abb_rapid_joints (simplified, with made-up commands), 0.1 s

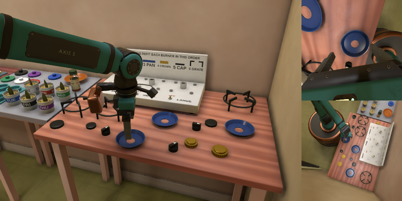R joints 10 -10 124 0 66 -140, 512 -77 60, 0 1 -100, -77 -64 0, 110. Camera 45 -569 522, 67 56 -48, 63 -77 -2
MoveAbsJ [9.9,-10.4,124.5,0.4,65.9,-139.9], v10, fine, tool0;
g_MoveTo 110.0;

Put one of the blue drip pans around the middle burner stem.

MoveAbsJ [11.2,-10.4,126.3,0.0,64.3,-141.1], v150, fine, tool0;
